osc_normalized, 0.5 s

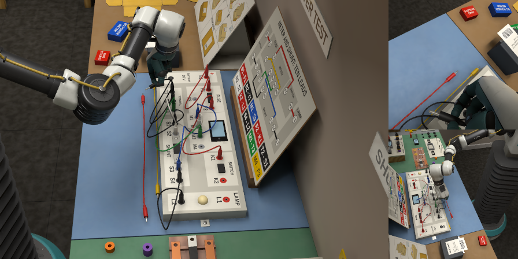R 371 -528 141, -35 -16 -92, 73 57 -38, 0, tips 17 36 106, 19 56 107, 7 45 63, -11 43 56, -22 41 51. Base. Camera -770 -922 1131, 70 17 -69, 27 -96 3

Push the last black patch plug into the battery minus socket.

[0.472, -0.044, 0.020, -0.305, -0.300, -0.389, 0.99, 0.000, 0.000, 0.000, 0.000, 0.000, 0.000, 0.000, 0.000, 0.000, 0.000, 0.000, 0.000, 0.000, 0.000, 0.000, 0.000, 0.000, 0.000]
